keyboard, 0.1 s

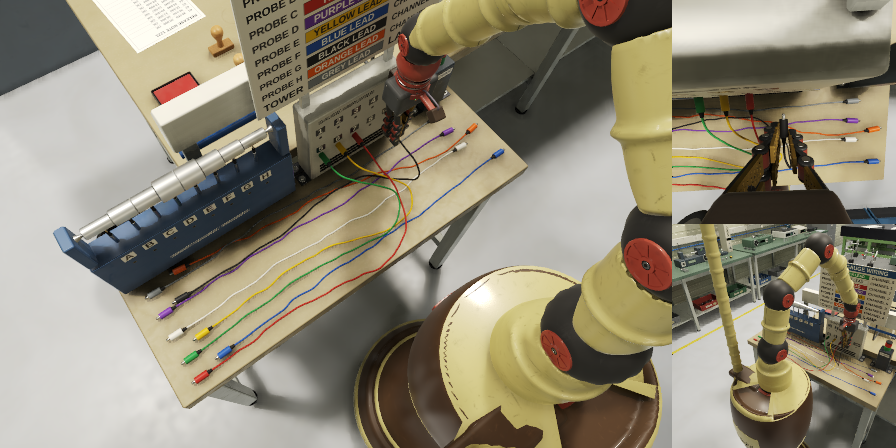R 145 844 588, -3 100 5, 83 0 57, 12. Camera 986, 2 92 40, 100 -2 0

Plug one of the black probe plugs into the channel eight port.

> a5 f8 w2 x12
